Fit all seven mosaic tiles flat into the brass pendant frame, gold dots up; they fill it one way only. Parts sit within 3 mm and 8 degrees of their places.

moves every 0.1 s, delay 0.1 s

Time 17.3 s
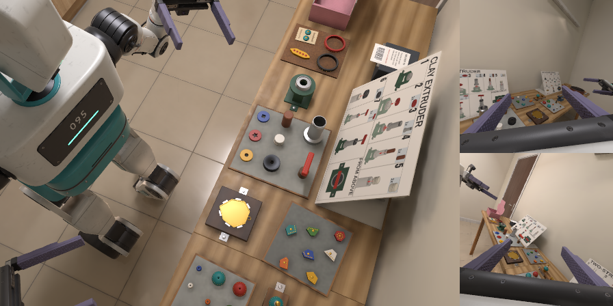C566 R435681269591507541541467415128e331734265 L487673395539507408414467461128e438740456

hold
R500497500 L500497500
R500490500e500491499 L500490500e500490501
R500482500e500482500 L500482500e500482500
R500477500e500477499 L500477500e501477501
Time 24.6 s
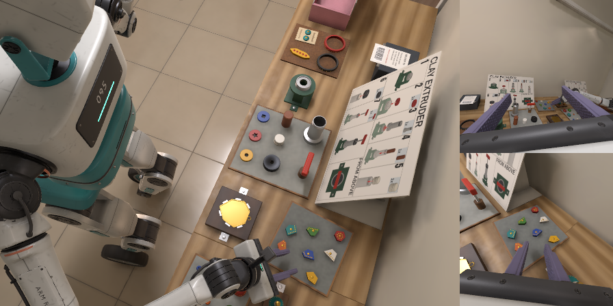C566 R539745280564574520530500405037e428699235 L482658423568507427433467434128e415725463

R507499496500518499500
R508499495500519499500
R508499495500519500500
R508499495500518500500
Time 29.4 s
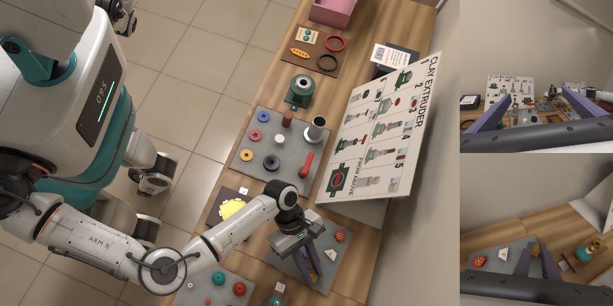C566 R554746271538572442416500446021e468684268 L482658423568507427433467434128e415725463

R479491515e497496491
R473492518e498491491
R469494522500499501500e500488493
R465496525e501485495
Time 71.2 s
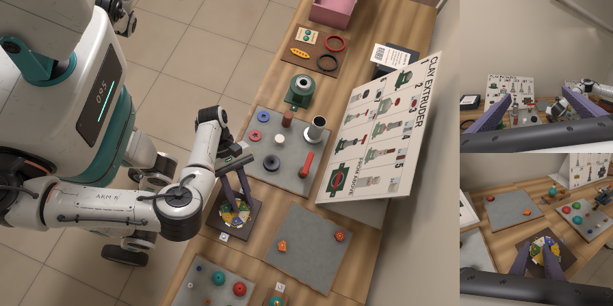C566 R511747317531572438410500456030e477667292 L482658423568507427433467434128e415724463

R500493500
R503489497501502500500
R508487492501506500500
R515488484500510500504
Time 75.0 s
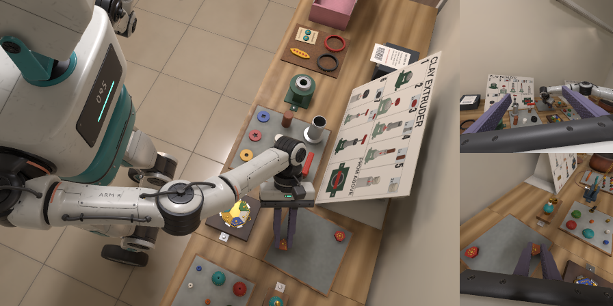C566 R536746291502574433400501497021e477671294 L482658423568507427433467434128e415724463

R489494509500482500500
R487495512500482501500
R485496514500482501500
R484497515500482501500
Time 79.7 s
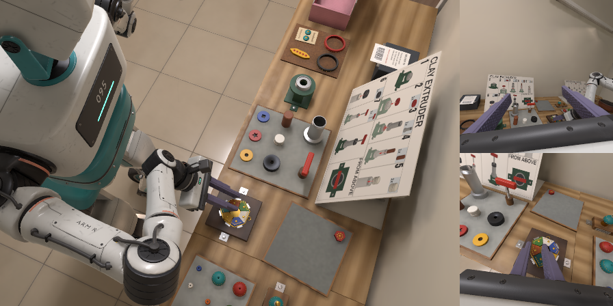C566 R505745320566574490485500401027e470653265 L482658423568507427433467434128e415724462

R512493496500501501508
R521494494e496490496
R527496492500501501500e495490494
R533496490e495493494
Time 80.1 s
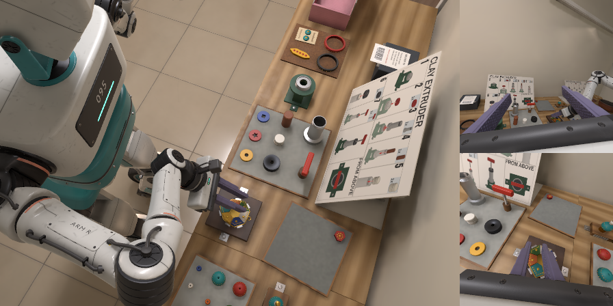C566 R512742318566575489484500401029e468650263 L482658423568507427433467434128e415724462

R538496489500501501500e496495494
R543496487e497495495
R546498487501500501500e499498499
R547499486501501501500e501501501
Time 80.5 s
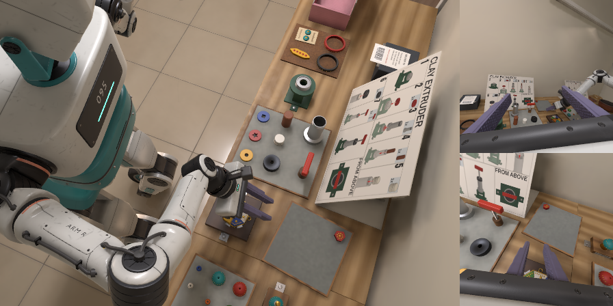C566 R530741312564576488483500402035e466647261 L482658423568507427433467434128e415724463

R548500485e504504506
R549500486500500501500e505508507
R549501486e506518505
R547502487500501500500e507520508
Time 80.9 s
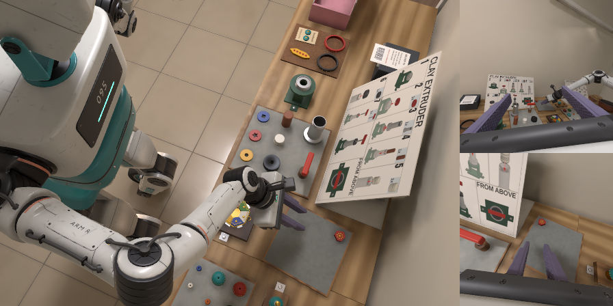C566 R549741307563577488481500402035e468649264 L482658423568507427433467434128e415725463

R543504487500501500500
R539504489
R534504490500500501500
R529506491501501501500
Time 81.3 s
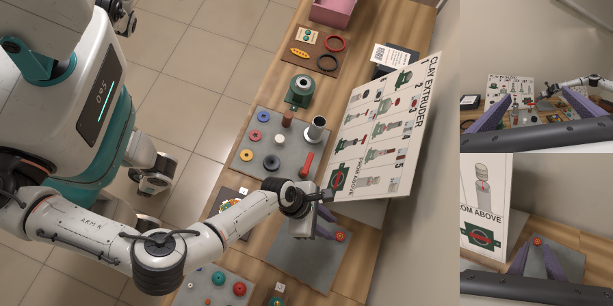C566 R570742300561578487480500402035e472657269 L482658423568507427433467434128e415724463

R523507494
R515508496500500500500
R508506499
R503504500
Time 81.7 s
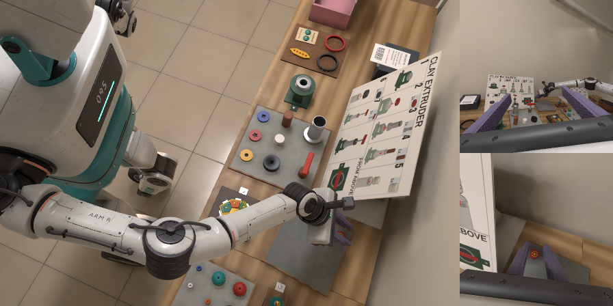C566 R579745297560579488480500402035e474664276 L482658423568507427433467434128e415724463

hold
hold
hold
R499505500500501500500
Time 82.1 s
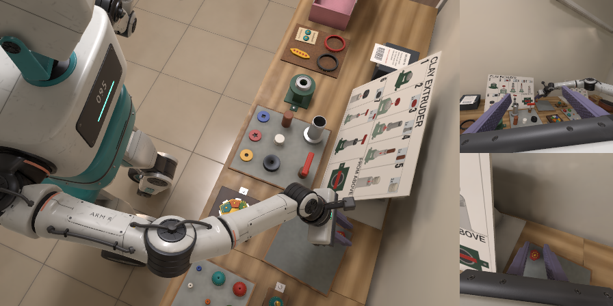C566 R579745297561579488480500402035e474665277 L482658423568507427433467434128e415724463

R498510500500502500500
R499511500
R500507500
R500504501
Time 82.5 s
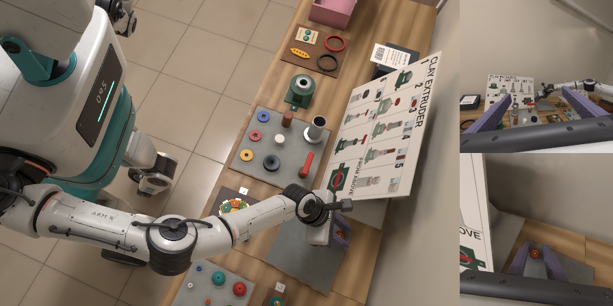C566 R579749297560579487478500402035e474667277 L482658423568507427433467434128e415724463

hold
hold
R500500500500500500485
hold
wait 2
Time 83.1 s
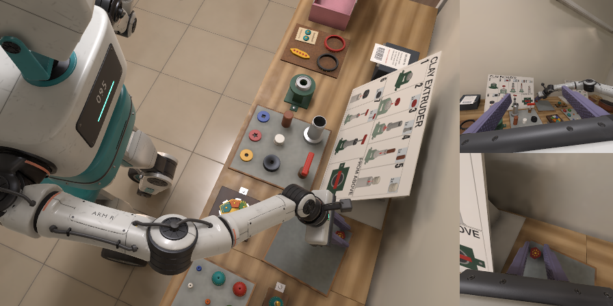C566 R579750297560579487478500402035e475668278 L482658423568507427433467434128e415724463

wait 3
R500500500500500500492
hold
hold
R500495500
R499491500
R498490500500496500500
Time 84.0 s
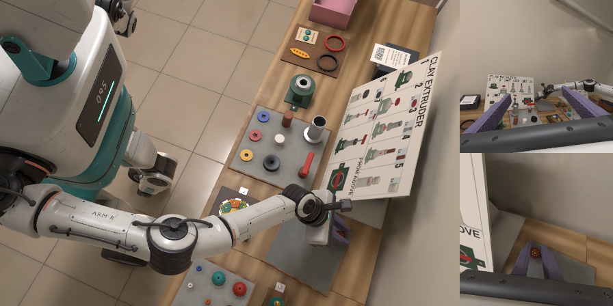C566 R579749298560579487478500402026e475667278 L482658423568507427433467434128e415724463

R497493501500491501500
R495494502500486501500
R492496504500482500500
R489496505500480500500
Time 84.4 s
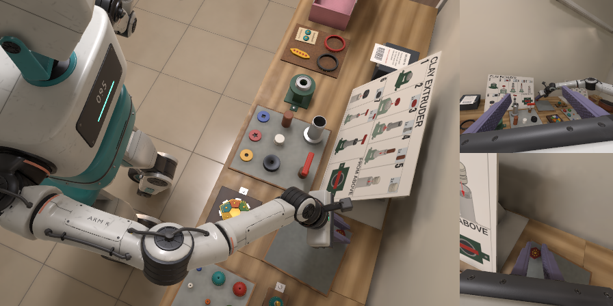C566 R577745298561579494490500400026e473664272 L482658423568507427433467434128e415724463

R486495505500480500500
R483495505501481500500e488495476 Le500500501
R481496506501481500500
R479497506500480500500
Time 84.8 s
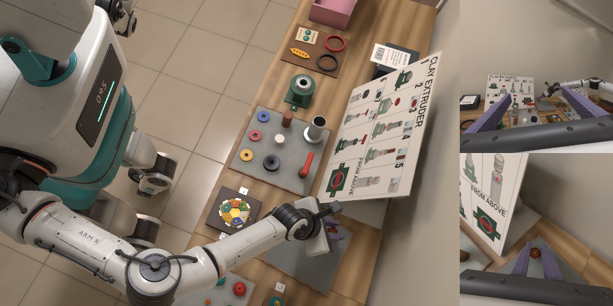C566 R571743300561579512520500402026e468662261 L482658423568507427433467434128e415725463

R478498507500480501500
R476498507500481501500
R474498508500481500500
R472498507500480500500
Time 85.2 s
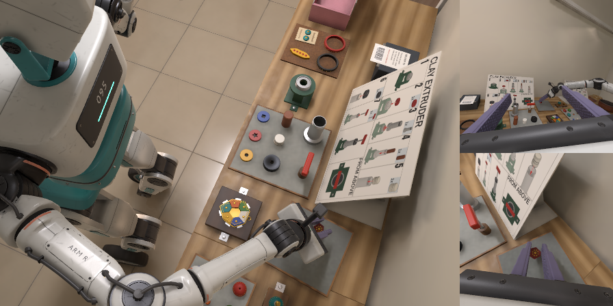C566 R563742303555579527545500410026e462664251 L482658423568507427433467434128e415725463

R472499507500480501500
R471499508500480501500
R470499508500480500500
R470499508500480500500
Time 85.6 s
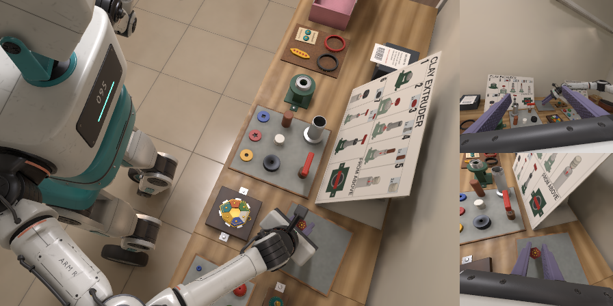C566 R549741306543579543571500430026e456667244 L482658423568507427433467434128e415724463

R470500508500480501500
R471500508500480501500
R470500507500481500500
R470500507501481500500
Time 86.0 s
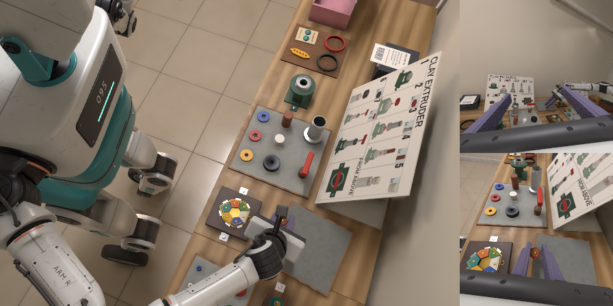C566 R536741310528579554589500454026e452671240 L482658423568507427433467434128e415724463

R471501507500480500500
R473501507500480501500
R473501506500481501500
R475501506500481500500e502500502
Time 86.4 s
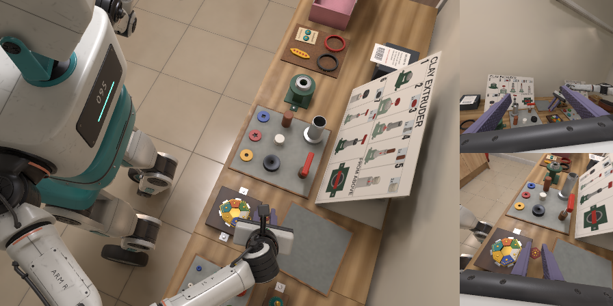C566 R523741313511579560598500482026e450673239 L482658423568507427433467434128e415724463

R476501505500480500500e506498505
R478501505500480501500e507501507
R479502504500481501500
R481503504500481500500
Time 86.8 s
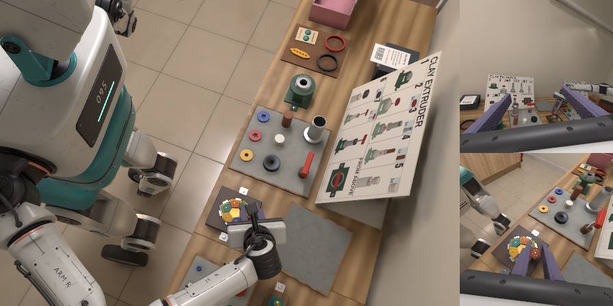C566 R513741316493579561599500512026e452673241 L482658423568507427433467434128e415724463

R484502503500481500500
R487502503500481500500
R489503501499481500500
R492503501499484500500
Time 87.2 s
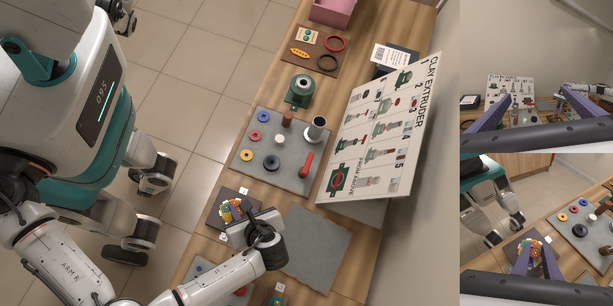C566 R505742317475579557592500540026e456675246 L482658423568507427433467434128e415724463

R495503500500489500500
R498502500500494500500
hold
hold
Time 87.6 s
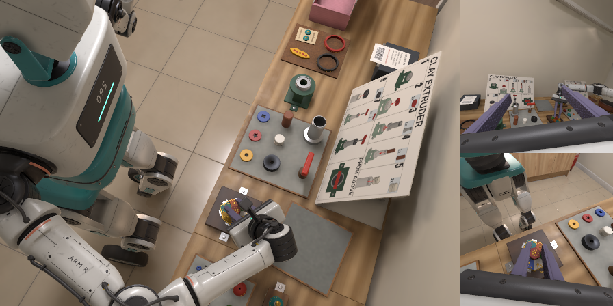C566 R503744317466579551583500556026e460676250 L482658423568507427433467434128e415724463

hold
R500501500497500495500
R500503499493500490500
R500504499491500488500
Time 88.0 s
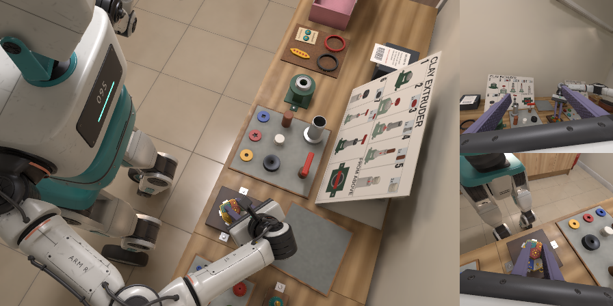C566 R503744317468581549583499556026e459675249 L482658423568507427433467434128e415724463

R500505500492500488500
R500503501496500493500
R498501501
R498500501
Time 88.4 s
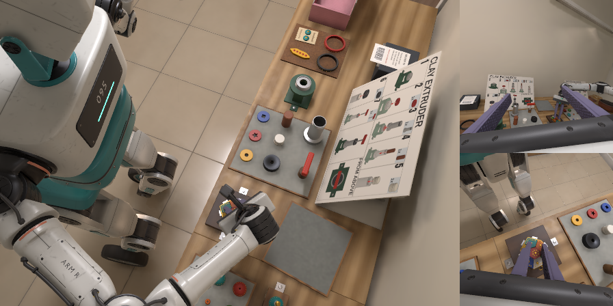C566 R503746317481590540582492557026e457671246 L482658423568507427433467434128e415725463

R498500501
R499500500503500505500
R501500499507500510500
R502501500508500513500
